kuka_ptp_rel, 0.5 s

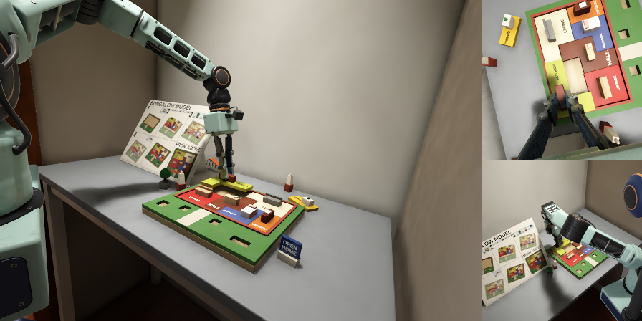R joints -65 57 -63 93 -139 -60 69, 535 161 76, 6 -23 -97, -96 -26 0, 17. Torso joints 337. Base. Camera 109 -352 283, 66 71 -24, 74 -66 10

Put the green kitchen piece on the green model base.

PTP_REL {A1 0.63, A2 0.19, A3 0.71, A4 0.17, A5 0.79, A6 0.48, A7 -0.55}
GRIP(0.3)
